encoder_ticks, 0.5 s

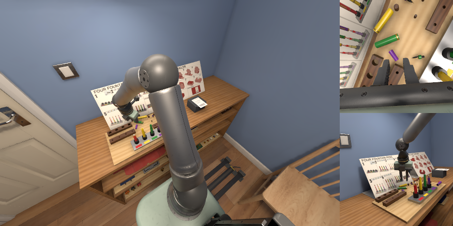R joints 8 27 22 110 -33 42 97, 549 40 108, 17 -18 -97, -87 -49 -6, 26. Torso joints 476. Base. Camera 1 107 689, 59 -37 -71, -53 -85 0
2141,2356,2298,3295,1670,2527,3147,26,476,0,0,2048

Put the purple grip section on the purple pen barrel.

2141,2416,2295,3324,1524,2416,2965,26,476,0,0,2048
